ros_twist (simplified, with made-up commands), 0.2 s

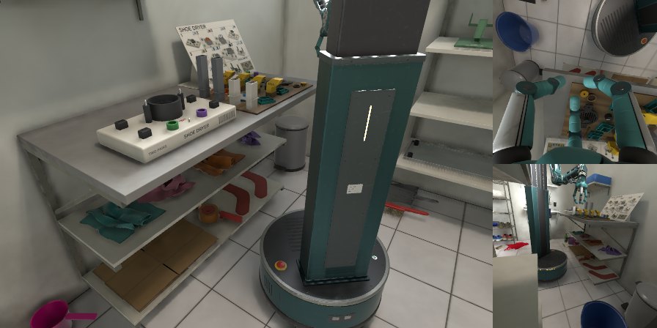R 445 -93 931, 0 0 -100, -49 87 0, 34, tips 0 -26 153, 22 13 152, -22 13 152. Base. Camera -891 380 1199, 86 -6 -50, -9 -100 -2

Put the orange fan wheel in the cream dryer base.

twist: {linear: {x: 0.004, y: 0.002, z: 0.000}, angular: {x: 0.01, y: 0.00, z: 0.04}}
gripper: {position: 0.034}
thumb: {thumb_x: 0.000, thumb_y: 0.000, thumb_z: 0.000}
index: {index_x: 0.000, index_y: 0.000, index_z: 0.000}
middle: {middle_x: 0.000, middle_y: 0.000, middle_z: 0.000}
cmd_vel: {linear: {x: -0.001, y: 0.000}, angular: {z: 0.31}}
